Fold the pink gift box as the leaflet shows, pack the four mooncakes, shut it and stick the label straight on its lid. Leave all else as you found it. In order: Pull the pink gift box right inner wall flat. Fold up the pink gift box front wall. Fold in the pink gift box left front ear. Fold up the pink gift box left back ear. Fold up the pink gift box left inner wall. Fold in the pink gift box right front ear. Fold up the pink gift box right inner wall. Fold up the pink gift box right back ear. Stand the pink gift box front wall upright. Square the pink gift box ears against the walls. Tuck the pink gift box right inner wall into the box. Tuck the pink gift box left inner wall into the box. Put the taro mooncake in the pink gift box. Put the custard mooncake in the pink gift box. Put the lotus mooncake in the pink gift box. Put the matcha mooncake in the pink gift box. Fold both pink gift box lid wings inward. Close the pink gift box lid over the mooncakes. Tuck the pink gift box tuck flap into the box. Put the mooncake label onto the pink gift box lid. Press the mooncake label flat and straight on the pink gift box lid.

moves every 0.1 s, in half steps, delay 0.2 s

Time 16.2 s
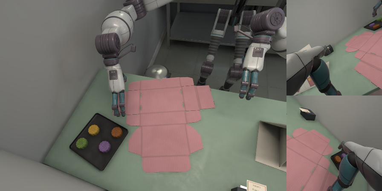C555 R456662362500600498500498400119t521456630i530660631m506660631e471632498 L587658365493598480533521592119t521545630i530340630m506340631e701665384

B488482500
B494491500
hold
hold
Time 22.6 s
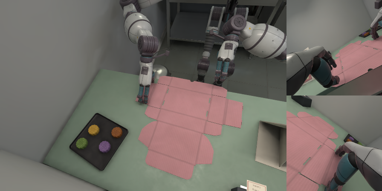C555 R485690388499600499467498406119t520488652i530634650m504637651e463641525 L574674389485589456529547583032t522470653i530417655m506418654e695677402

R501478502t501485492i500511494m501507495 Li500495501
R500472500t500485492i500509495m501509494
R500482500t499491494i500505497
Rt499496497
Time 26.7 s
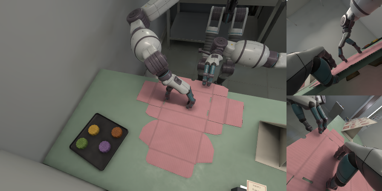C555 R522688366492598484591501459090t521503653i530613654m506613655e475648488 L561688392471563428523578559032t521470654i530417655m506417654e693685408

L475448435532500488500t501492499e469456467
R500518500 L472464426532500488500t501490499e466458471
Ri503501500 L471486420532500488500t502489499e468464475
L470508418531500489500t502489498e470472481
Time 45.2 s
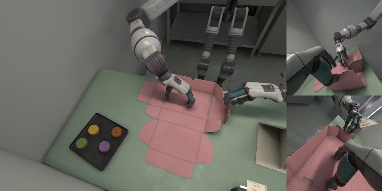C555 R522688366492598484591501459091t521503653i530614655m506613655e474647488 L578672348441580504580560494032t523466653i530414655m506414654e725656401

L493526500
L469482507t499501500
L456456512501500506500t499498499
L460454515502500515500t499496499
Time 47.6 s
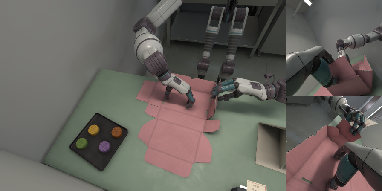C555 R522688366492598484591501459090t521503653i530612654m506613655e482663487 L563666355424565505564576495035t520469653i530415654m506414655e716670404

Re554558477
Re557556478
Re560554476
Re558548477
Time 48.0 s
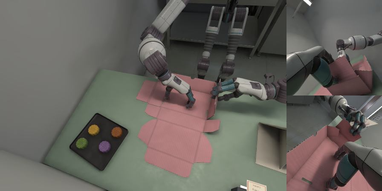C555 R522688366492598484591500459090t521503653i530613655m506613655e492675483 L563666355424565505565576495035t520469653i530415654m506414655e716670404

Ri503507500
R503518498
hold
hold
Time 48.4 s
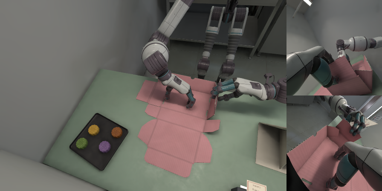C555 R522687366493598484591500459090t521503653i530612655m506613655e502684479 L563666355424565505564576495035t520469653i530415654m506414655e716670404

R502530499506500510500 L499500459501502495500
R503538501507500512500i502507499 L498494422499506487500
R502540499i503507499 L489490399499506482500i500498500m500498499e440442450
R501534497508500509500t500501500i503504499m500498500e507504496 L478492401498504478500t500501500i500497500
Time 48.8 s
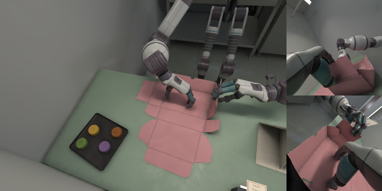C555 R522687366491598484591502459090t521503653i529613655m506613655e502684479 L563665350426567506566575494036t521471653i530415654m506414655e715669403

R502500496t500505500i502498500m500495500 L468492403499500475500m500498500
R503460498t500508500i502493501m500492500 L462492413497500472500
R499430505504508507500t500510500i501489501m500490500 L459486455497504472500
R489418521500518500500t500511500i500488500m500489500 L461474505495510473500
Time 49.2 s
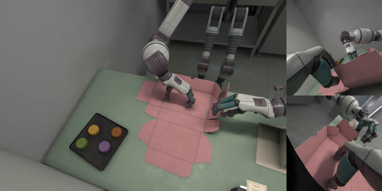C555 R522687366491599486591502459088t521504653i529614654m506611655e502684478 L559664333435576508575565491039t521472653i530412654m506412654e700657393

R479432543500532493500t500510500i500489500m500489500 L462474534493512472500e460434475
R469444553501546486500t500509500i500490500m500489500 L463478539493512472500t500502500i500499500m500498500e462434479
R465456558500554481500t500509500i500490500m500495500 L462494553491514466500t500505500i500495500m500495500e461434481
R464464561499554479500t500508500i500495500m500495500 L462512569490514460500t500508500i500492500m500492500e461436486
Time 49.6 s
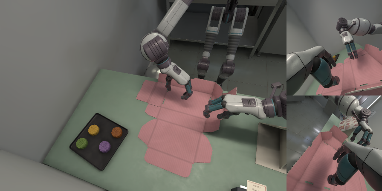C555 R520672372490599489583502445058t521518653i530598655m506596655e499680478 L551660331454588509587547483040t521472653i530412654m506412654e687643386

R465464565498554480500t500502500i500495500m500496500 L467524578489512458500t500510500i500490500m500490500e463440489
R466466567499554482500t500503500e494532564 L472530577486510462500t500511500i500489500m500489500
R476484565493554488500t500504499i500495499 L479548566480508470500t500511500i500489500m500489500
R490504564487556494500t500501500i500499500 L483566554473506479500t501511500i500489500m500489500
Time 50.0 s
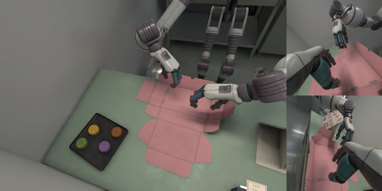C555 R513663385501599489555491417043t521526653i530590655m506589655e496686491 L545663345481598505594520473059t521482653i530402654m506402655e679630383

R497514565483556499500t500501500 L489576544472506484500t501510500i500491500m500491500
R499514568484554500500t500499500e533560590 L492578537477506488500m500494500e498502501
R498514571484554500500e543560584 L495582524487502494500e498516501
R497514565484552500500e547556575 L499580510e500530504
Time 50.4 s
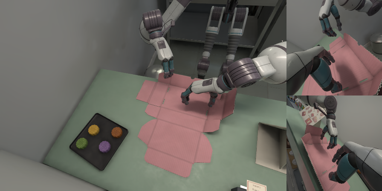C555 R510663398500598479518479404040t521528653i530588655m506588655e498696509 L542677355496599486594499467086t522495653i530388654m506388655e676627383

R499510540491534501500 L501554502500500500500
hold
L501520497
hold
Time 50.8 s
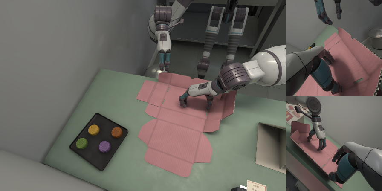C555 R510665409494595470489470405040t521527653i530588655m506588655e506707523 L542688358496598483594498467090t522497653i529387654m506387655e676631383

R496504498500500500500 Li502500501
hold
R500522504496500500500
R504558514488500503500
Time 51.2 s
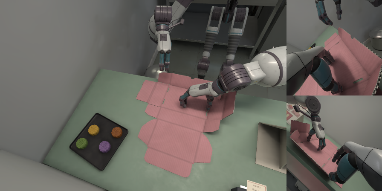C555 R510665409493595471489470405040t521527653i530588655m506588655e506706523 L542688357495599484594499466090t522497653i529387654m506387655e677631383

R498582504485500502500
R484586477
R475562447502490499500e510506497
R479524433512476500500
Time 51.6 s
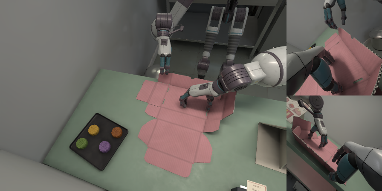C555 R510676410492593464489463408040t521527653i530588655m506588655e513713534 L542688358495599484594500467090t522497653i529387655m506387655e677632383

R488490437516460500500 L499518498i502499500
R498478445515450498500 Li502499500
R509478453512444497500t500501500e442444430
R523480456511442498500e458450425
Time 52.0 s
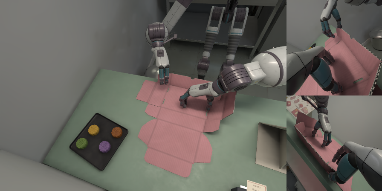C555 R507680398498596471508471405041t521526653i530588655m506588655e508708528 L542688357495599484594499466090t522497653i530387655m506387655e677631383

R535484458509440499500t500503500e470456422
R546490463510440501500t501504500
R551496472510442501500
R557502482508442502500t501504500
